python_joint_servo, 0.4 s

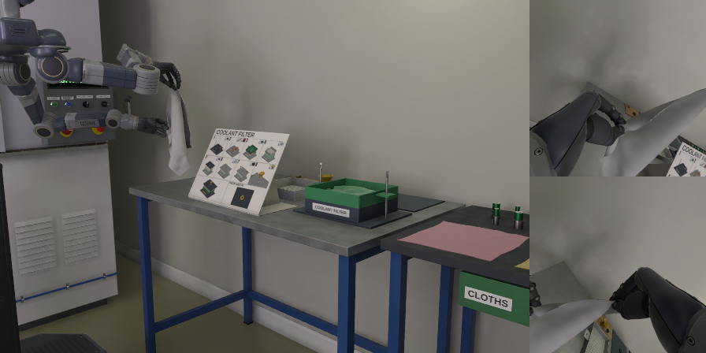R joints 19 84 -70 91 20 -86 42, 635 -75 1293, 48 -31 -82, 87 23 42, 0, tips 13 43 124, 22 47 125, 3 49 127, -13 47 122, -27 49 109. L joints 37 44 -79 81 15 -15 109, 636 -4 1120, 33 -91 -26, -94 -34 0, 0, tips 13 -39 124, 21 -51 126, 9 -55 127, -13 -47 122, -28 -49 109. Torso joints 738. Base. Camera -513 -1880 1270, 67 72 -17, 73 -68 -1
right.servo_j([0.325, 1.460, -1.226, 1.587, 0.350, -1.507, 0.732])
right.gripper.move(0.000)
right.move_thumb(0.013, 0.043, 0.124)
right.move_index(0.022, 0.047, 0.125)
right.move_middle(0.003, 0.049, 0.127)
right.move_ring(-0.013, 0.047, 0.122)
right.move_little(-0.027, 0.049, 0.109)
left.servo_j([0.641, 0.762, -1.372, 1.422, 0.259, -0.267, 1.906])
left.gripper.move(0.000)
left.move_thumb(0.013, -0.039, 0.124)
left.move_index(0.021, -0.051, 0.126)
left.move_middle(0.009, -0.055, 0.127)
left.move_ring(-0.013, -0.047, 0.122)
left.move_little(-0.028, -0.049, 0.109)
torso.move(0.738)
base.move(0.000, 0.000, 0.000)

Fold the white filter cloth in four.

right.servo_j([0.325, 1.460, -1.226, 1.587, 0.350, -1.508, 0.732])
right.move_thumb(0.022, 0.085, 0.096)
right.move_index(0.017, 0.023, 0.111)
right.move_middle(0.006, 0.034, 0.118)
left.servo_j([0.641, 0.762, -1.372, 1.423, 0.259, -0.268, 1.906])
left.gripper.move(0.022)
left.move_thumb(0.015, -0.024, 0.124)
left.move_index(0.021, -0.069, 0.126)
left.move_middle(0.005, -0.070, 0.125)
left.move_ring(-0.013, -0.072, 0.123)
left.move_little(-0.028, -0.073, 0.110)
